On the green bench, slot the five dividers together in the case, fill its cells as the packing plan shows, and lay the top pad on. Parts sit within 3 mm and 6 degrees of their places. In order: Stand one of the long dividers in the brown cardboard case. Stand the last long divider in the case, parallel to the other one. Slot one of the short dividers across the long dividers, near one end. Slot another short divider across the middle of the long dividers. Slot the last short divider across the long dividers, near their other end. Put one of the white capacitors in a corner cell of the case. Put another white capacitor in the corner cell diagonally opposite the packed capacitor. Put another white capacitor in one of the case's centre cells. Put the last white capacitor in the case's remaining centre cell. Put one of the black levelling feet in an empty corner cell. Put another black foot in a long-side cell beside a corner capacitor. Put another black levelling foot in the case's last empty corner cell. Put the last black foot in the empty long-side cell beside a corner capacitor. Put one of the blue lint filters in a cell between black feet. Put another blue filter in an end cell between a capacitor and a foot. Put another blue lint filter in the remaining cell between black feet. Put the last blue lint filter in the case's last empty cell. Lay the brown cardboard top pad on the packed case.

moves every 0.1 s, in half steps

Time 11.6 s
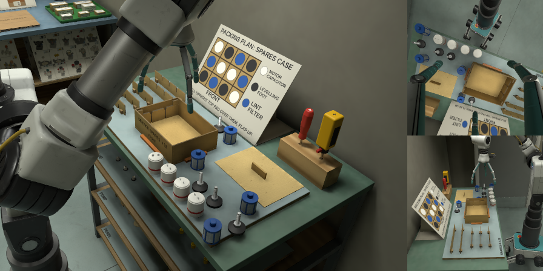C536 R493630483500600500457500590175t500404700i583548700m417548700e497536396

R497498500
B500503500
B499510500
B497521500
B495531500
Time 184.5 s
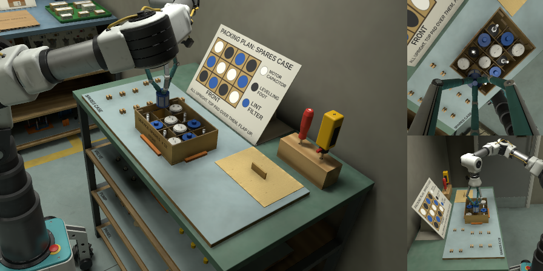C536 R481654529500600500432500426011t500488698i510506698m489506698e480577440

hold
hold
hold
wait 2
R497516500500498500500
R496538499
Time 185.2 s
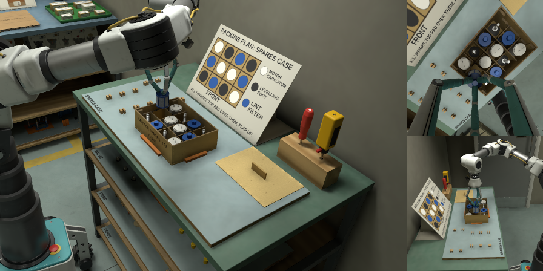C536 R481655529500600500433500426011t500488698i510506698m489506698e480577440

R496560499e508526500
R497570500e508526503
R496568501
R497558503
R496542501
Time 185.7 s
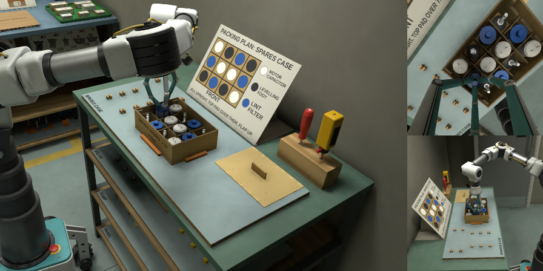C536 R480669529500600500433500426011t500488698i510506698m489506698e482583441

R497524503t499508498i491495497m513492495
R497512500t500503499i497498499m504497498
R497506500t500499500i501500500m499500500
Rt500499500i501501500m499501500
Rt500498500i501501500m499501500
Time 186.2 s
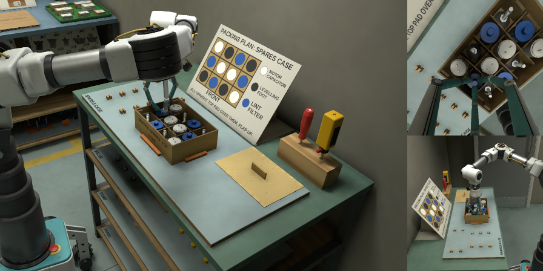C536 R481673529500600500433500426014t500486698i511506699m487506699e483585441

Ri501501500m499501500
hold
Rt500501500
Ri501501500
hold
hold
R497498500
Rm499500500
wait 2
R497470500
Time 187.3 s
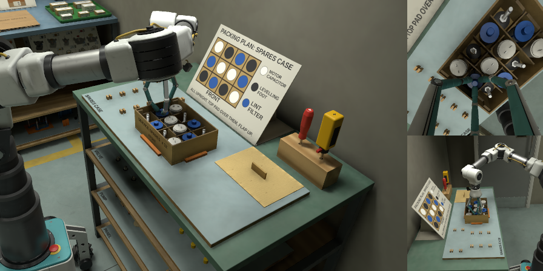C536 R481673529500600500433500426016t500486698i512508699m486507699e483585441

R503442497i499499500m501500500
R524430479500502500500i501500500m501500500
R552442458500504500500t500498500m500501500
R577466439499506501500t500497501i502501501m499501501
R590486429499508501500i502501501m498501501
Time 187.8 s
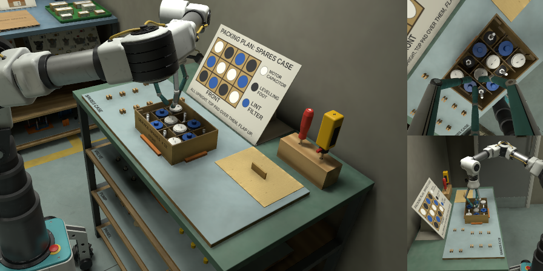C536 R491662521500600500431500427019t500484699i514508699m486508699e481582434

R596498424499508499500e493512440
R598502423499508499500t500499500e492512446
R598502423499508499500
R598502425499510499500
R598504425499510499500
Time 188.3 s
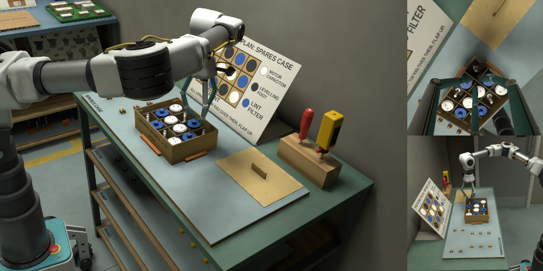C536 R513663504499600500426500432021t500483699i514508699m485508699e480585422

R596502424499508499500
R598502423499508499500
R598500423499508499500
R598500423499508499500
R596502424499508499500e503512503
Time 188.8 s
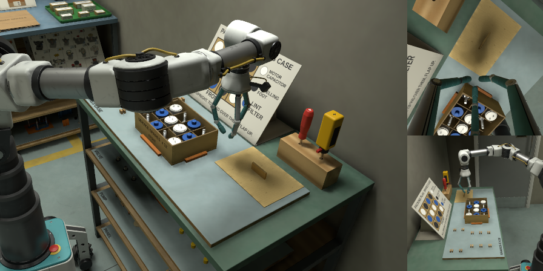C536 R536664486499600500422499437021t500483699i514508699m485508699e479589418

R598502425500508497500e506510509
R595504428500508497500
R585520435500508497500
R566540447499506499500
R540548467499504499500
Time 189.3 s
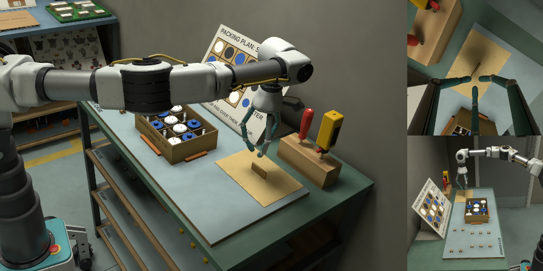C536 R555669471499600500419499442021t500483699i514508699m485508699e481593421

R516542485
R500526497
R496512501
hold
hold
hold
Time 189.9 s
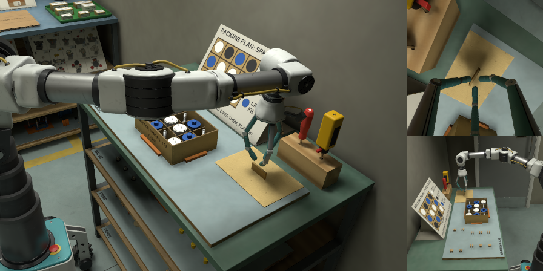C536 R557674470499600500418499442021t500483699i514508700m485508699e482596422

hold
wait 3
R496512501
R494528500501500499500
R494540500
R497542500t500502500i498499500m503499500
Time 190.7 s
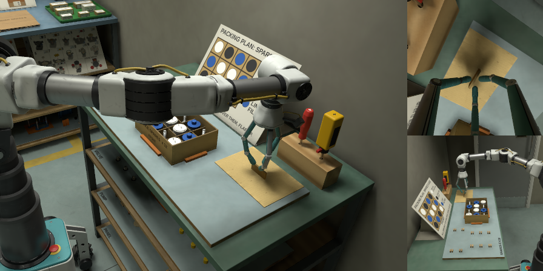C536 R556679470500600500418500442021t500483699i514508700m485508699e482598421

R496532501t500504500i496498500m504498500
R497518503m504498500
R496506501t500504500i496497500m504497500
R497502500t500504500i496497500m504497500
Rt500504500i496497500m504497500
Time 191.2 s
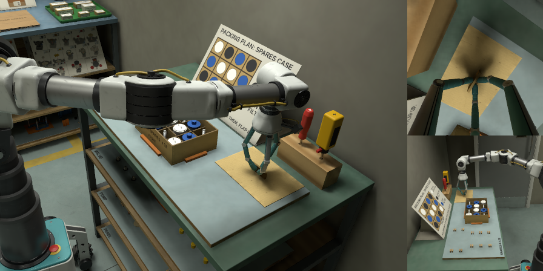C536 R557683470500600500418500442009t500488699i509505700m491505700e482600421

Rt500499500i495497500m501500500
R496498501i495497500
Ri494496499
Rt500506499i494496497m507496498
Rt500514495i486491492m516490493
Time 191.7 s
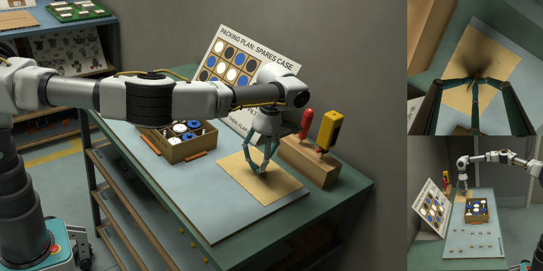C536 R557684470500600500418500442004t500488699i504503700m494504699e482600421

Rt500521492i478486487m524486488
Rt500521492i476485487m524486487
hold
Rm523486488
Rt500519493
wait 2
R497468500
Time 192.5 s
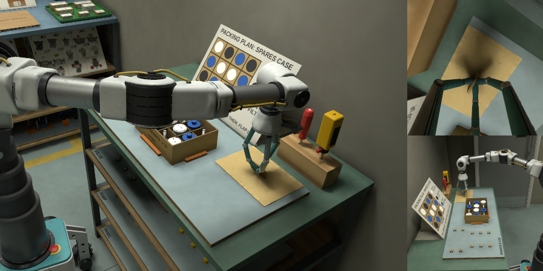C536 R556683470500600500418500442001t500490699i503503699m496504698e482600421

R496436501
R493402504
R483390508
R457404525
R427432543
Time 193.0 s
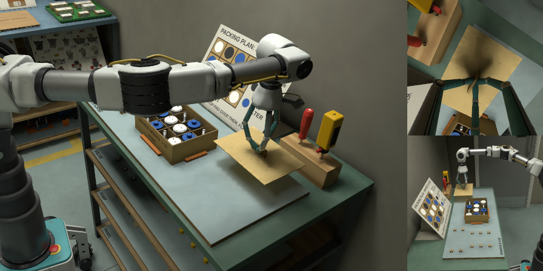C536 R552664473500600500418500442001t500490699i503503699m496504698e480592419

R404464556
R394482563e488478479
R391494566499502501500
R390496567
R390496567
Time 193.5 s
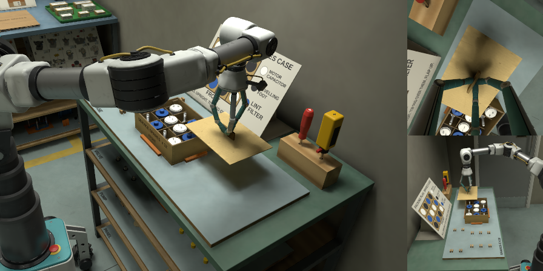C536 R529661487501600499418500443001t500490699i503503699m496504698e477587414

R388496566
R388498566
R390498567
R390498567e504486521
R391498566e505484528
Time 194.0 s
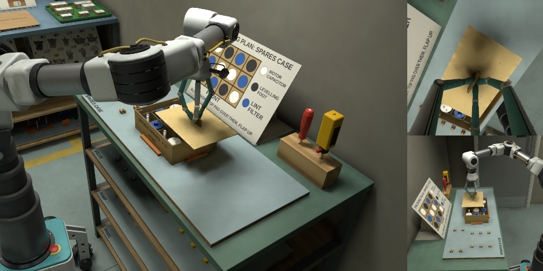C536 R505661502501600500418500443001t500490699i503503699m496504698e478584417

R394498563e505484531
R403500558
R424506545
R449510530
R473510515
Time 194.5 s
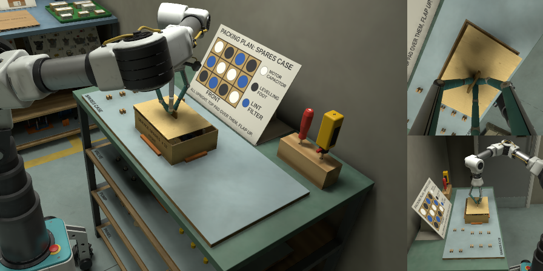C536 R488662512500600499418500443001t500490699i503503699m496504698e479581424

R489504505
hold
hold
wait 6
R499500501
hold
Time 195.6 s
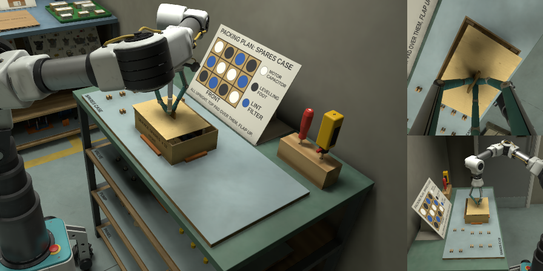C536 R488663513500600500418500443001t500490699i503503699m496504698e479581425

hold
hold
R507498499
R516498496501498499500
R520500495
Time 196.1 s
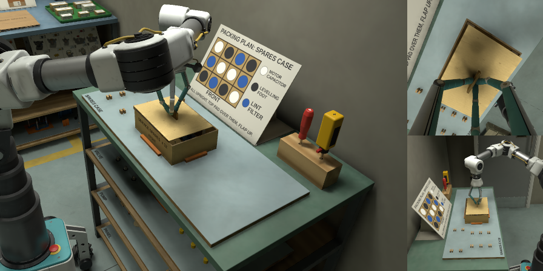C536 R490663512500600500418500442001t500490699i503503699m496504698e479582425

R516502496
R510504499499498499500
R503504500
R499506501
R496508501
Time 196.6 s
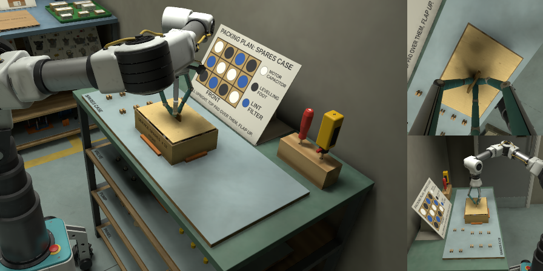C536 R492665512501600500419500442001t500490699i503503699m496504698e479583424

R496510501
R499510501
R499506501
R497502500
hold
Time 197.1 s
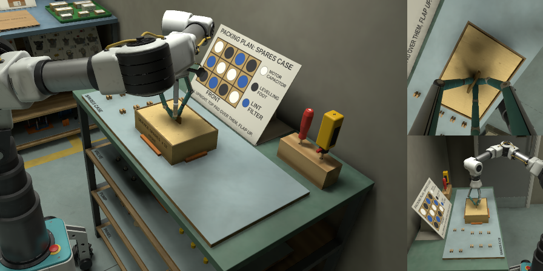C536 R492667512501600500419500442001t500490699i503503699m496504698e480584424

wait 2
Rt500514494i482489491m518489491
Rt500505498i494496497m506496497
Rt500499500i501500500m499500500
Rt500499500i501501500m499501500
Rt500499500i501501500m499501500
Rt500499500i501500500m499500500
R499494501t500498500i502501500m498501500
R497472503t500491500i512505500m491504500
R497444500t500486500i517508500m486507500
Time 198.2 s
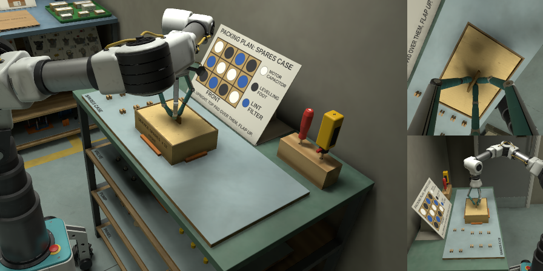C536 R492664512501600500419500442018t500481699i512508699m488508699e480583424

R489416488t500482500i519509500m483509500e485466481
R482402473t500482501i516509501m483509501
R474402459t500484500i514508500m484509500
R471414450500500503500t500491500m490506500
R474436456t500498500i505503500
